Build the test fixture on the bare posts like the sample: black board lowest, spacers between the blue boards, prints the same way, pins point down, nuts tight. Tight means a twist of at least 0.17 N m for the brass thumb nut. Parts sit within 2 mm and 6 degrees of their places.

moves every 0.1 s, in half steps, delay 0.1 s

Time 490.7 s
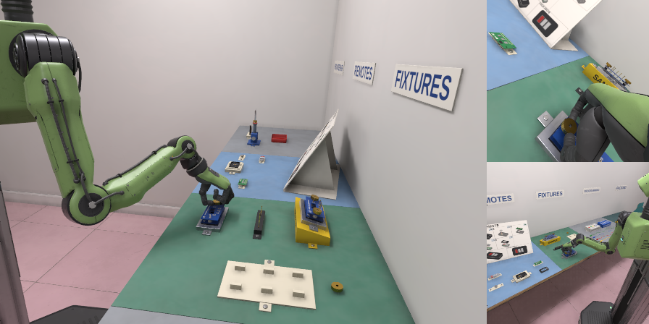C518 R483613479499600506599500511008t513531606i518563606m506545563r490542556e411586419

R500500500512518500500
hold
R502500500500502500500
hold
Rt505514494i502488495r500501500
Rt502505498i501496498r500501500
Rt500499500i500501500r500499500
Rt500498500i500502500r500499500
R502500500t500496500i500502500
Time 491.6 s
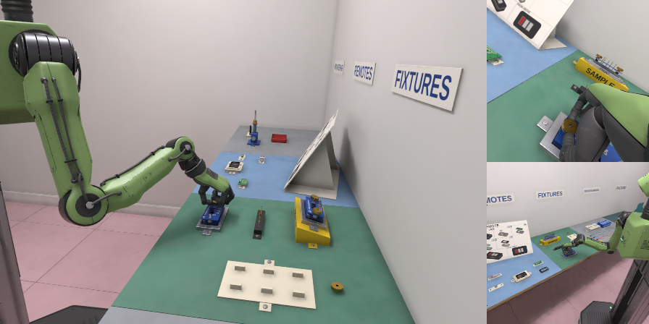C518 R483613479499599514600501501010t514530606i518565607m506545562r490542556e411585418

Rt500495501i499503500
Rt502495501i499504500m500499505r500499504
Rt503496500m500499506r500498506
Rt503497500m500501507r500498508
Ri500501501m500500506
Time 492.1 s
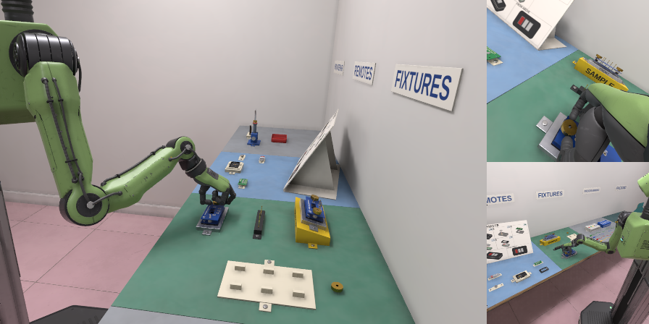C518 R483612479499599513600501501018t516523607i517569607m506544567r490540561e411585418

Rt501500500m500500505r500500504
Rt500501500m500499504
hold
Ri500499500
Rt500503499i500497499m500500499
R498500500500496498500t500501500i500499500m500500501
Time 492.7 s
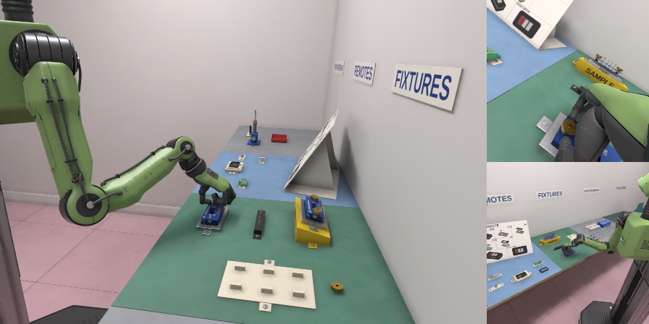C518 R483613479499599513600501501018t517523607i517569608m506543574r490540566e411585418

R498498500491488497500t500501500
R500498500484478499500m500500501
R502498502479474498500
R500500502479472498500
R500500502481472497500
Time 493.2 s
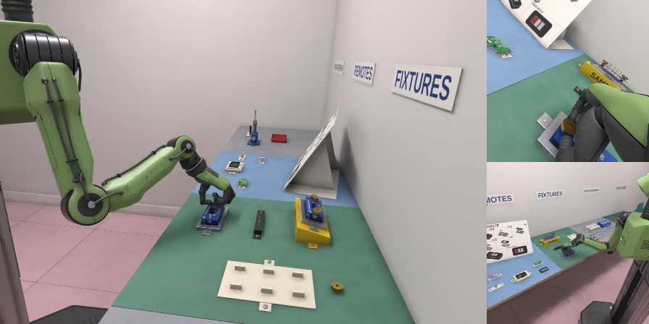C518 R483612479500600502599500516016t517525606i517569608m506543575r490540566e412586420

R500500502481472495500
R500500502483472495500
R500500502483472495500
R498500502484472493500
R498500502484472493500
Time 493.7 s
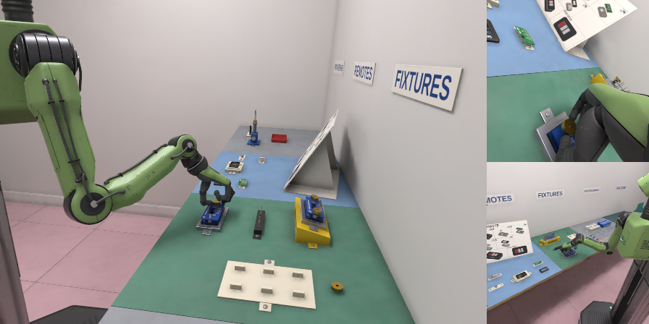C518 R483612478506599487592500540016t517525606i517569608m506543575r490540566e412586421

R498500500484472493500
R500500500486474492500
R500500500491484494500
hold
hold
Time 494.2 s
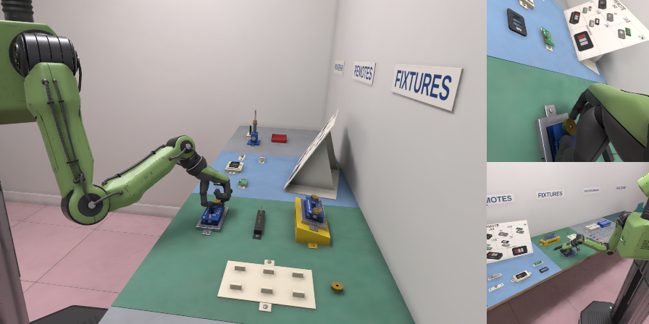C518 R484612478515596478582500558016t517525606i517569608m506543575r490540566e411586421

R500500502500500500500
hold
Rt500504500i500496500
Rt501505500i501495500
R500498502i501495500
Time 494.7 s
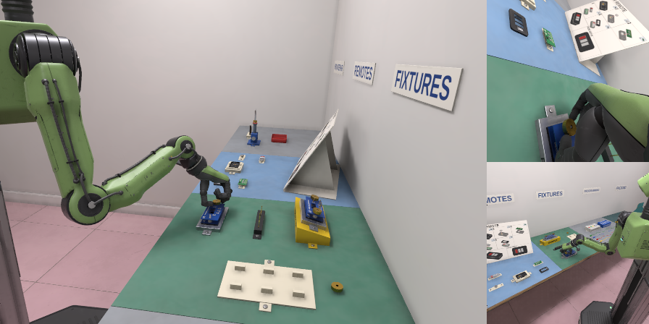C518 R484612478515596478582500558012t517528607i517566608m506543575r490540566e411586421

Rt501500500i500495500
Rt500498499i500499499
Rt500506497i501493497m500500498r500500499
Rt501514494i503488493m500500497r500500497
Rt502519492i504484491m500500497
R498498500500502500500i503485491m500500497r500500497
R500498500505510503500t502519492i500483491m500500497r500500497
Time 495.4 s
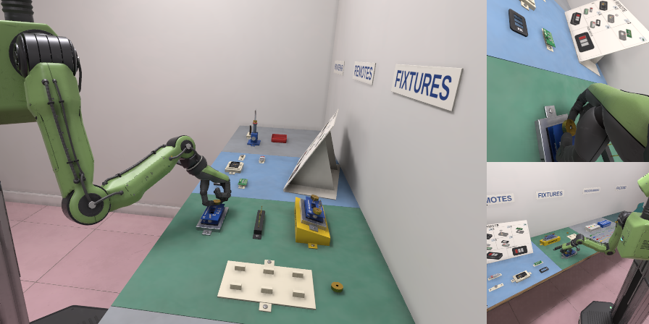C518 R484612478515596479582500558008t517529606i525561606m506543572r490540563e411586421

R500498500511522506500m500500497
R502500498514528508500t504519490m500500497r500500497
R503500495516530509500m500500497r500501497
R503500495516530507500
R501500496517530507500m500500497r500501498
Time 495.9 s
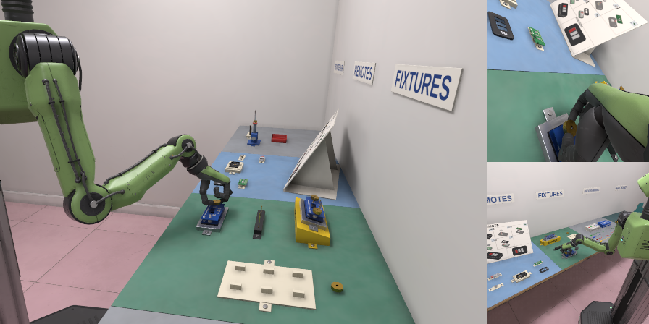C518 R483612479506599487591500541008t515530607i518562607m506544567r490541558e412586422

R501500496517530505500
R501500496519530505500
R501500494519530505500t504518490i503484492m500501498r500501499
R501500494519530505500
R501500492521530502500
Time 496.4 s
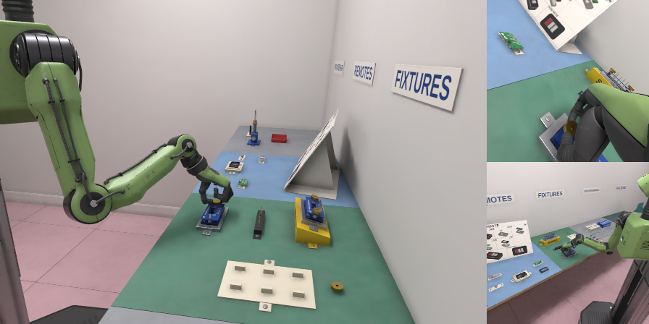C518 R483612480500600500598500520007t517530607i518562607m506544564r490542557e412586421

R500500490521530502500
R500502488514520502500t499515493r500501499
Rt499513494i502488493
hold
Rt498512494i501490494
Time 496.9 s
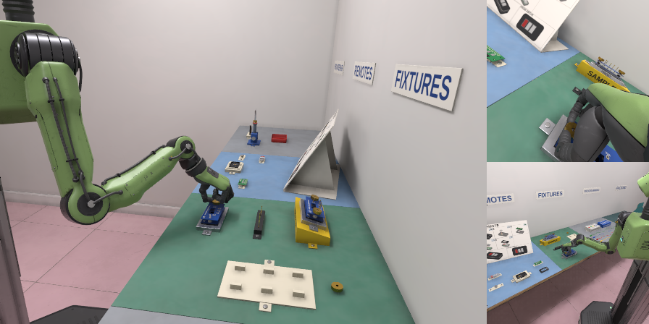C518 R483612481500599513600500503006t521531607i519560607m506545563r490543555e411585419

R501500496500500500500t498510495i501491495 B500500500
Rt498510494
hold
hold
hold
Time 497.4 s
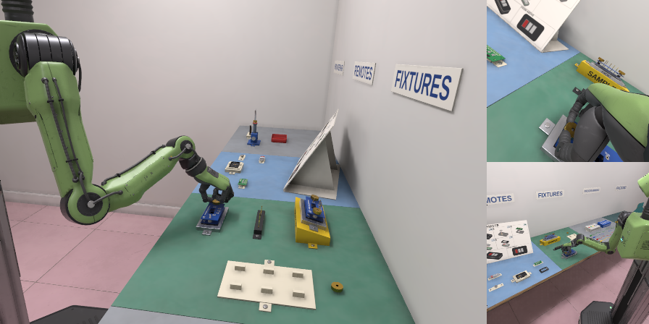C518 R483612481500599513600499503006t520531607i519560608m506545563r490543555e411586419

Rt499507497i500494496
Rt500502499i500498499
Rt500499500i500501500
Rt500497500i501502500
Rt499497499i500503499
Rt498495499i500506499m500500501r500499501
Rt496493500i498509499m500499505r500498505
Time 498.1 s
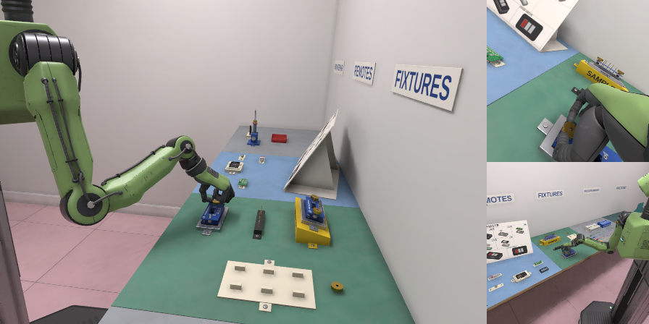C518 R483612480500599513600500503012t522527607i519563608m506545563r490543555e411585419

R498500502t495494500i498506500m500500506r500497506
Rt497499499m500500506r500498507
Rt499502499m500500506r500499506
Rm500499505
R500500500t500502500
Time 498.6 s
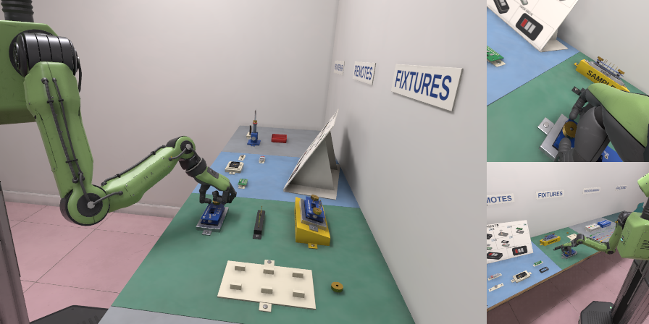C518 R483612480500599513600500503019t517522606i517570607m506544571r490540564e411586419

Rm500500502r500500501
hold
hold
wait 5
R497478496500504500500t499497500i499502500
R497458494500508500500
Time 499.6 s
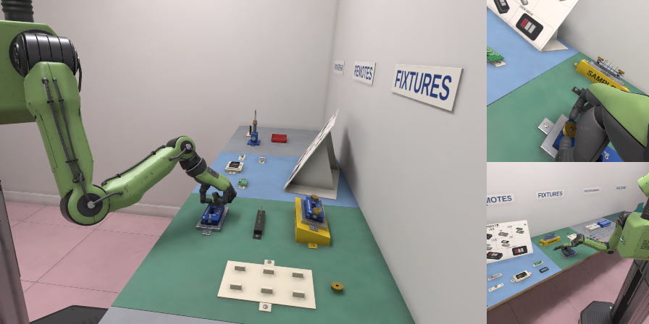C518 R483611480500599513600500502018t517524606i517571607m506544574r490540566e412585419

R497452496500508500500t500498500
R498464498500506502500
R500480500
R500492500500502500500
R500498500500500500500
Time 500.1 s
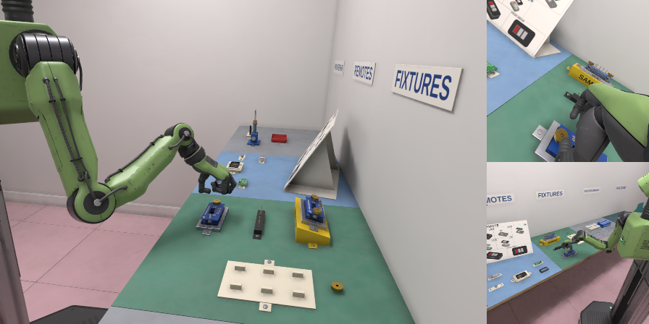C518 R483603479500599513600500497021t517522606i517572607m506544574r490540566e415585419

hold
B501500499
B507500490
B518500474
B530499456
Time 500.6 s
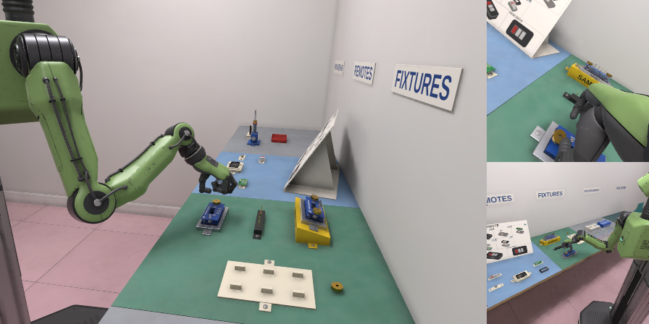C518 R484603478501599513600500496021t517522606i517572607m506544574r490540566e415585420

R504504501 B540498441
R504502499 B547497432
B548497431
B545497435
B538498445
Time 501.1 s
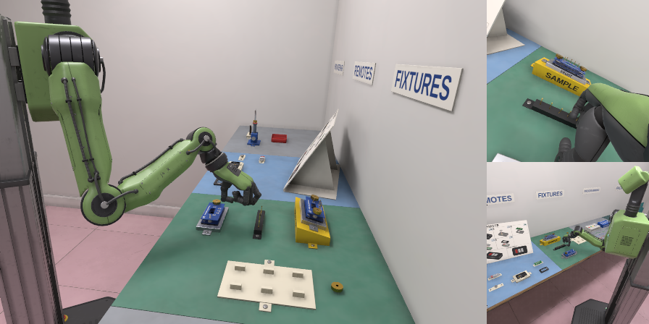C518 R504603458504599513596500472021t517522606i517572607m506544574r490540566e423585417

B528499460
B515499479
R498498500
hold
R498498500
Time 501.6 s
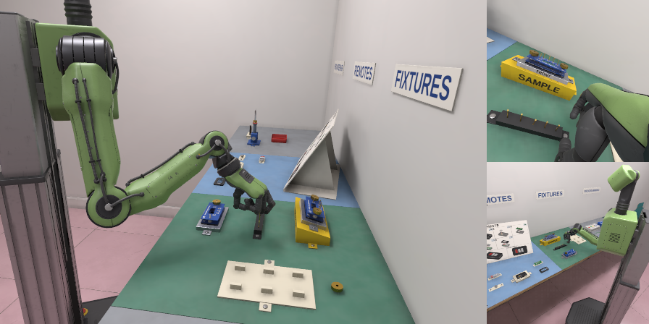C518 R510603451505599512594500465021t517522606i517572607m506544574r490540566e426585417

hold
hold
hold
hold
R514498477494506501500
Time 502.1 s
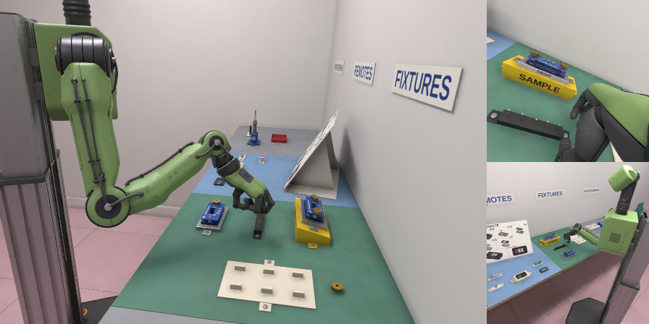C518 R510603451505599512594500465021t517522606i517572607m506544574r490540566e426585417

R530500454490512502500
R547500431487518504500
R553500420485522505500
R556498413485526507500
R555498411487528506500
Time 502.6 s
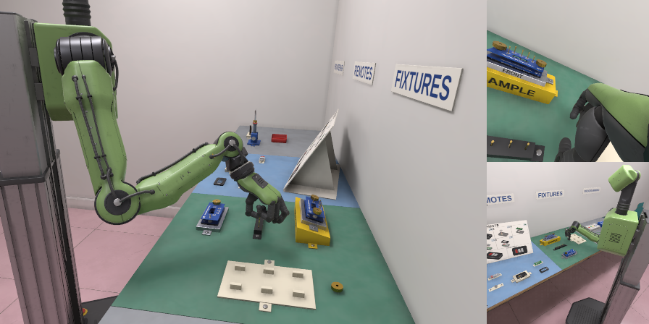C518 R521603434502600501587499450021t517522606i517572607m506544574r490540566e437579411

R557498411489530506500
R557498409493532505500
R557498409495534505500
R557498407496534503500
R555496407498534500500
